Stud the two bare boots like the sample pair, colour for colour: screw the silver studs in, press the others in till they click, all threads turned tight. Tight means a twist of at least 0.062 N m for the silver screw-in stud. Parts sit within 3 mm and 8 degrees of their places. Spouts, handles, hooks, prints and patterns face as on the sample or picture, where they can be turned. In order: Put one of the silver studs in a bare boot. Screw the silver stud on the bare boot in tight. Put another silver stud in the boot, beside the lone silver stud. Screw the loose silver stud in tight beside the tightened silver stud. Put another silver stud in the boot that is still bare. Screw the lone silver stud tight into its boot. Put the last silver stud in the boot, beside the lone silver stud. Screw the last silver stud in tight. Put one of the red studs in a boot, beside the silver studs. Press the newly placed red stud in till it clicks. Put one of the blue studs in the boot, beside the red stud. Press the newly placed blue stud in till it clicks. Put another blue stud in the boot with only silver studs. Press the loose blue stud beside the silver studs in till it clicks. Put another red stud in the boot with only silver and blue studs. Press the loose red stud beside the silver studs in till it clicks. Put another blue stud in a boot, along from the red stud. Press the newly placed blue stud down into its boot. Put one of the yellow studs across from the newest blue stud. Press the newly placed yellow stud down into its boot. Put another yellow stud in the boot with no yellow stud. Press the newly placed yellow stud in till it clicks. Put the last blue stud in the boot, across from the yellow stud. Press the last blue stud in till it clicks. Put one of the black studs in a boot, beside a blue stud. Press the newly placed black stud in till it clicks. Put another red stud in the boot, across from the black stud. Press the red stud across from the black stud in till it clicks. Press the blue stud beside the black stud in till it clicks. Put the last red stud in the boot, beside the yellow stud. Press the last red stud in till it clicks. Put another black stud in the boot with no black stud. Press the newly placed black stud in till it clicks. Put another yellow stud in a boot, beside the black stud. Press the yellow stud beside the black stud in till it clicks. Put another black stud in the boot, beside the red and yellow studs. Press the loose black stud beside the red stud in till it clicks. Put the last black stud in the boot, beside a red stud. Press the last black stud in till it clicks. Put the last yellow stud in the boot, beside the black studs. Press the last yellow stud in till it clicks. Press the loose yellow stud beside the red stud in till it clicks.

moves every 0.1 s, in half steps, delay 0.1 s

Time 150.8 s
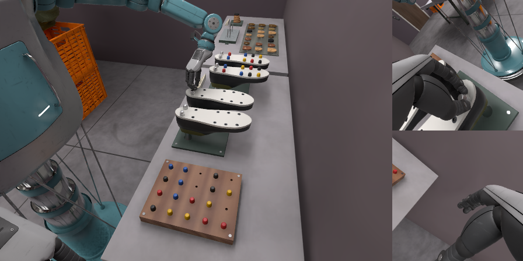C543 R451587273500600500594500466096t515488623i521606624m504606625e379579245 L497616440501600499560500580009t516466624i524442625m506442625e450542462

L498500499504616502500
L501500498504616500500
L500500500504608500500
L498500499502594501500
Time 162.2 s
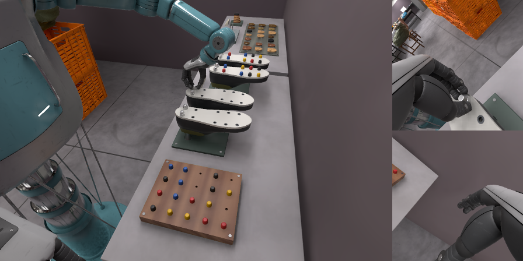C543 R451587273500600500594500466096t515488623i521606624m504606625e379579245 L497616439500600500593500464013t516468624i524441625m507440625e460542452

Lt500502500
Lt500501500i500497500m500498500
L501498503500478500500
L501496503500444500500e502496501
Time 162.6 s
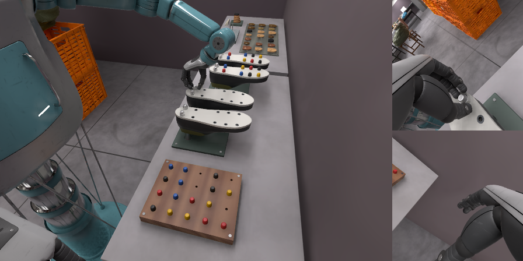C543 R451587273500600500594500466096t515488623i521606624m504606625e379579245 L497617439500600500594500466019t516470624i524437625m507437625e460542452

L500496500500412500500
L500496500500392500500
L500498500498384499500t499500500
L499500502498384499500
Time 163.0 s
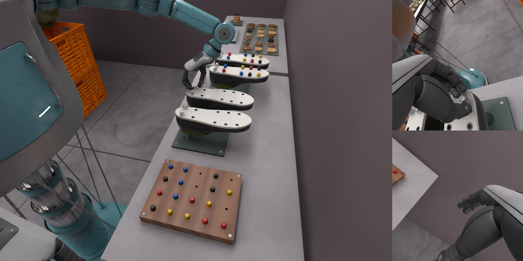C543 R451587273500600500594500466096t515488623i521606624m504606625e380580245 L497616439500600500591500541020t516470624i524436625m507436625e457542455

L499500502500384500500
L500500500500384500500
L500500500498382499500
L506502497499382497500
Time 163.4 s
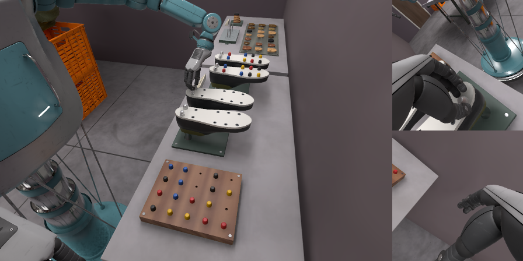C543 R450587273500600500594500466096t515488623i521606624m504606625e380580245 L496615440500600500540500592020t515471624i524436625m507436625e448540464

L503502499500382500500
L498500499500382500500
L496500500498402499500
L496500498498434499500
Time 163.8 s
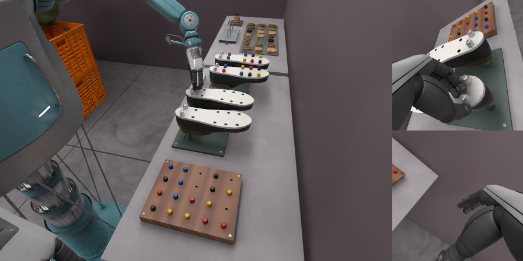C543 R451587273500600500594500466096t515488623i521606624m504606625e379580245 L497616440499600501458499591020t515471624i524436625m507436625e434529475

L499500497500456500500
L500500500500464500500
L498500499501464498500
L498500499501462498500
